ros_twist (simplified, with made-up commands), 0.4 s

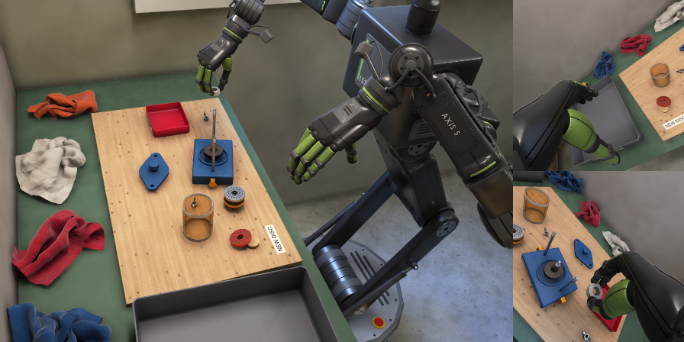R 445 -213 209, 2 1 -100, 95 32 2, 21, tips 15 29 124, 24 64 125, 6 66 126, -10 43 56, -22 42 51. L 400 302 372, 0 0 -100, -100 0 0, 96, tips 15 12 123, 21 -106 124, 4 -106 125, -13 -107 122, -28 -104 102. Base. Camera 778 849 926, -31 -67 -67, -94 34 9

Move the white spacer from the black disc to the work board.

right_twist: {linear: {x: -0.018, y: -0.068, z: -0.146}, angular: {x: 0.00, y: 0.00, z: -0.01}}
right_gripper: {position: 0.006}
right_thumb: {thumb_x: 0.000, thumb_y: 0.000, thumb_z: 0.000}
right_index: {index_x: 0.000, index_y: 0.000, index_z: 0.000}
right_middle: {middle_x: 0.000, middle_y: 0.000, middle_z: 0.000}
right_ring: {ring_x: 0.000, ring_y: 0.000, ring_z: 0.000}
right_little: {little_x: 0.000, little_y: 0.000, little_z: 0.000}
left_twist: {linear: {x: 0.000, y: 0.000, z: 0.000}, angular: {x: 0.00, y: 0.00, z: 0.00}}
left_gripper: {position: 0.096}
left_thumb: {thumb_x: 0.000, thumb_y: 0.000, thumb_z: 0.000}
left_index: {index_x: 0.000, index_y: 0.000, index_z: 0.000}
left_middle: {middle_x: 0.000, middle_y: 0.000, middle_z: 0.000}
left_ring: {ring_x: 0.000, ring_y: 0.000, ring_z: 0.000}
left_little: {little_x: 0.000, little_y: 0.000, little_z: 0.000}
cmd_vel: {linear: {x: 0.000, y: 0.000}, angular: {z: 0.000}}
